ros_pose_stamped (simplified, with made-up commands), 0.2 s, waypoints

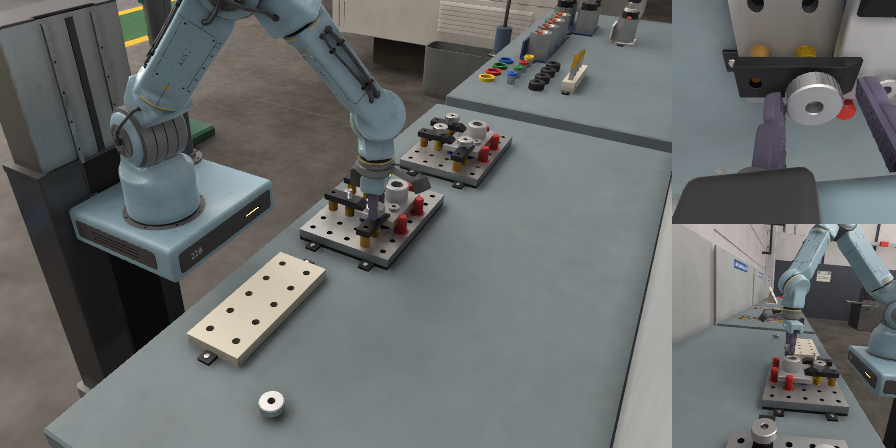R 476 138 93, 1 1 -100, -22 97 1, 48. Base. Camera 871 -672 667, -42 72 -56, 86 51 0
pose: {position: {x: 0.4765, y: 0.1385, z: 0.0928}, orientation: {x: -0.112, y: 0.994, z: 0.003, w: 0.003}}
gripper: {position: 0.0480}
base: {forward: 0.0000, left: 0.0000, turn_left: 0.000}

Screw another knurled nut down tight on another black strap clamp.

pose: {position: {x: 0.4766, y: 0.1385, z: 0.0929}, orientation: {x: -0.110, y: 0.994, z: 0.003, w: 0.003}}
gripper: {position: 0.0000}
base: {forward: 0.0000, left: -0.0006, turn_left: 0.000}
